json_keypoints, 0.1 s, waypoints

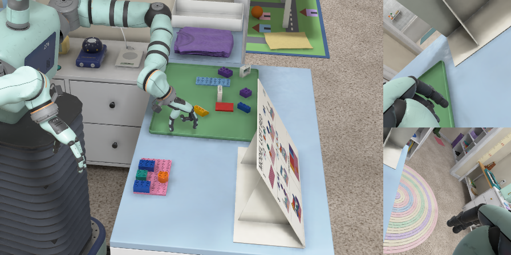R 413 -391 271, 0 0 -100, 93 -38 0, 81, tips 13 -10 103, 18 89 104, 3 90 105. L 550 88 73, 0 -1 -100, -86 -51 0, 41, tips 13 -2 105, 13 -76 105, 6 -36 62. Base. Camera 1026 -1397 1204, -23 77 -59, 95 31 3
{"right": {"points": [413.3, -391.4, 391.4, 366.6, -372.0, 271.5, 459.9, -409.8, 271.3], "thumb": [12.7, -10.4, 103.3], "index": [17.8, 89.0, 104.3], "middle": [3.4, 89.6, 105.3]}, "left": {"points": [549.2, 88.8, 193.0, 523.4, 72.3, 73.0, 576.1, 103.5, 73.0], "thumb": [12.8, -2.3, 104.6], "index": [12.6, -76.3, 105.3], "middle": [5.7, -36.1, 62.0]}, "base": [0.0, 0.0, 0.000]}

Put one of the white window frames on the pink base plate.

{"right": {"points": [413.8, -390.6, 391.5, 367.1, -371.5, 271.6, 460.3, -409.3, 271.4], "thumb": [12.6, -10.3, 103.3]}, "left": {"points": [561.0, 154.3, 192.5, 535.3, 137.0, 72.5, 585.8, 172.5, 72.5], "thumb": [12.9, -2.5, 104.3], "index": [12.6, -76.4, 105.2], "middle": [5.7, -36.1, 62.2]}, "base": [-0.1, -0.1, 0.000]}
